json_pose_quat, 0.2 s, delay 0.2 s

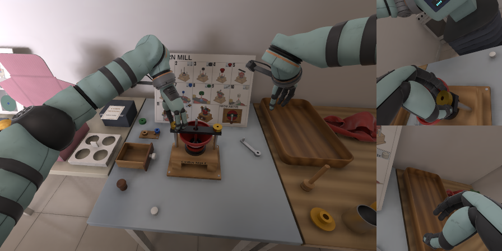R 601 -278 201, 0 0 -100, 54 -84 0, 34, tips 13 16 104, 20 63 105, 5 63 105. L 535 45 174, 0 0 -100, 74 67 1, 21, tips 11 -22 104, 21 -55 105, 6 -56 105. Base. Camera 181 0 501, 73 1 -68, 1 -100 0
{"right": {"position": [0.601, -0.278, 0.201], "rotation": [0.002, -0.960, -0.281, 0.000], "gripper": 0.034, "thumb": [0.013, 0.016, 0.104], "index": [0.020, 0.063, 0.105], "middle": [0.005, 0.063, 0.105]}, "left": {"position": [0.535, 0.045, 0.174], "rotation": [0.001, 0.404, 0.915, 0.003], "gripper": 0.021, "thumb": [0.011, -0.022, 0.104], "index": [0.021, -0.055, 0.105], "middle": [0.006, -0.056, 0.105]}, "base": [0.000, 0.000, 0.000]}

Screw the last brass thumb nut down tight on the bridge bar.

{"right": {"position": [0.600, -0.277, 0.202], "index": [0.019, 0.062, 0.105]}, "left": {"position": [0.534, 0.045, 0.173], "rotation": [0.003, 0.063, 0.998, 0.004], "gripper": 0.027, "thumb": [0.011, -0.019, 0.104], "index": [0.021, -0.059, 0.105], "middle": [0.006, -0.060, 0.105]}}
